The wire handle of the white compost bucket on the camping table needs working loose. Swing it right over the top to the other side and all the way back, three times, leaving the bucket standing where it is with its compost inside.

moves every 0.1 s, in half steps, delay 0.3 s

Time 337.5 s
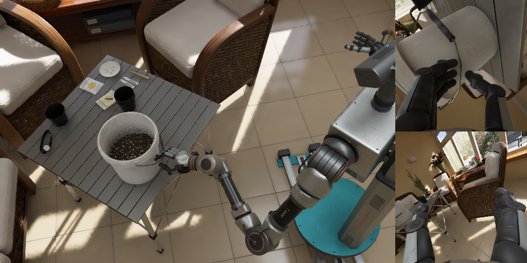C557 R657850588418507556554539575126t500425645i523574647m500574647r477574647e717889485 L437869453412536530508575435011t500515644i523486646m500486646r477486646e534874369

Lt500499500i500502500m500502500r500502500
Li500501500m500501500r500501500
Lt500497499i500502500m500502500r500502500
Lt500493498i500504499m500504499r500504499
L502498500502502498500
L506492501505502494500t500501501i500500501m500500501r500501500
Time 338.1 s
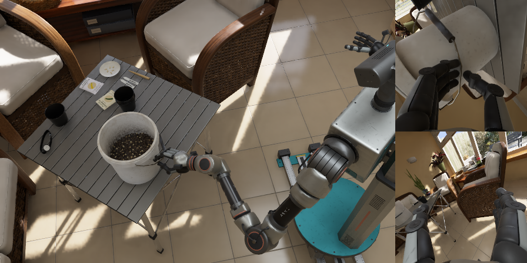C557 R657850588418507556554539575126t500425645i523574647m500574647r477574647e717889485 L437870453412536530508575435006t500513644i523489646m500489646r477489646e534874369

L512484503509502491500t500502501i500499500m500499500
L518472506515504485500t500499500i500502499m500501500r500500499
L522456506524504478500r500501500
L522442506533504471500t500499500i500502500m500501500
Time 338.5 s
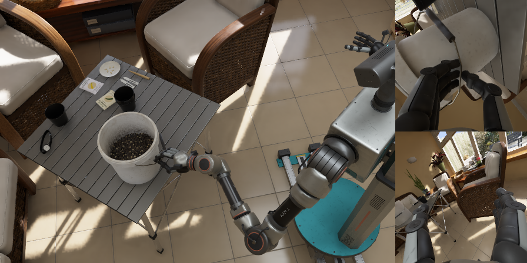C557 R657850588418507556554539575126t500425645i523574647m500574647r477574647e717889485 L438868453413538533510578438001t500510644i523490647m500491646r477491646e534873368

L520428506540502464500r500500501
L512412503548500456500
L498402498553496451500t500499500m500501500r500501500
L485402492553492447500t500502501i500498500m500498500r500499500
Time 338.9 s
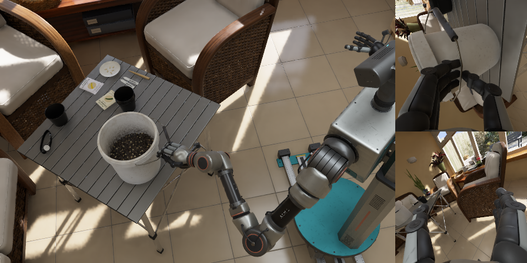C557 R657850588418507556554539575126t500425645i523574647m500574647r477574647e717889485 L443856455423546545527587458000t500510644i523492646m500492646r477492646e530868367

L467406487554488443500
L451412483556486443500
L438424478556484443500t500502501
L426436475554482443500
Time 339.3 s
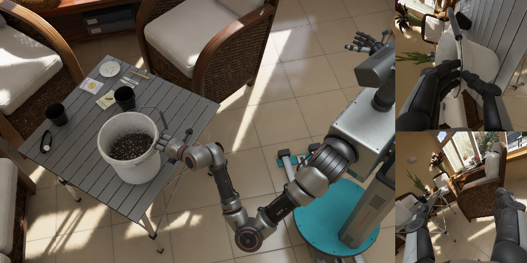C557 R657850588418507556554539575126t500425645i523574647m500574647r477574647e717889485 L438832454442551563567575501003t500511645i523491646m500491646r477491646e520861372

L416452472554480443500
L411468469552476443500t500500499
L407486467550474444500
L405504467549470446500t500499499
